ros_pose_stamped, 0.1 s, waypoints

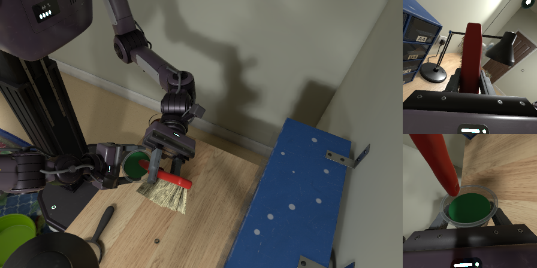R 404 -104 868, 38 74 -56, 18 -65 -74, 77. L 546 -199 1026, 35 -93 -6, -77 -33 55, 36. Camera 718 -450 1546, -23 60 -77, 90 44 7
right_pose: {position: {x: 0.4037, y: -0.1041, z: 0.8677}, orientation: {x: -0.882, y: 0.000, z: -0.218, w: 0.418}}
right_gripper: {position: 0.0766}
left_pose: {position: {x: 0.5458, y: -0.1988, z: 1.0260}, orientation: {x: 0.693, y: -0.223, z: 0.427, w: 0.537}}
left_gripper: {position: 0.0360}

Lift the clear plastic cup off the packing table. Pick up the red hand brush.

right_pose: {position: {x: 0.4040, y: -0.1038, z: 0.8679}, orientation: {x: -0.882, y: -0.001, z: -0.219, w: 0.418}}
right_gripper: {position: 0.0738}
left_pose: {position: {x: 0.5456, y: -0.1983, z: 1.0258}, orientation: {x: 0.693, y: -0.223, z: 0.427, w: 0.536}}
left_gripper: {position: 0.0339}
